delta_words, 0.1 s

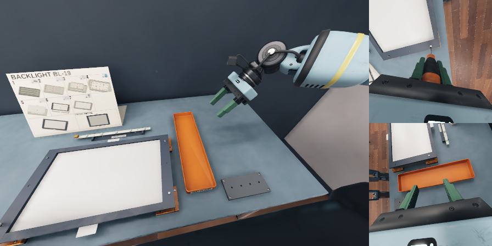R 119 277 361, -63 77 -11, -18 -1 98, 62. L -513 289 45, 0 100 1, -30 0 -96, 29. Base. Head -10 45. Camera 492, 0 70 71, 100 0 0

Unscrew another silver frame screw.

R right 0 L right 2 away 1 cw 30 close 29 B500500500
